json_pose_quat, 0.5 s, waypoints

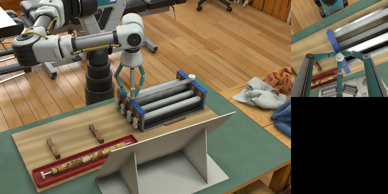R 502 -94 126, 0 0 -100, 80 59 0, 28, tips 0 -20 199, 18 10 199, -18 10 199. Base. Camera 1524 -677 958, -69 44 -58, 51 86 4
{"arm": {"position": [0.502, -0.094, 0.126], "rotation": [0.000, 0.450, 0.893, -0.002], "gripper": 0.028, "thumb": [0.000, -0.020, 0.199], "index": [0.018, 0.010, 0.199], "middle": [-0.018, 0.010, 0.199]}, "base": [0.000, 0.000, 0.000]}

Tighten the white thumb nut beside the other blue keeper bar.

{"arm": {"position": [0.502, -0.093, 0.126], "rotation": [0.002, 0.862, 0.507, -0.001], "gripper": 0.009, "thumb": [0.000, -0.006, 0.195], "index": [-0.001, -0.001, 0.193], "middle": [-0.001, 0.001, 0.193]}}
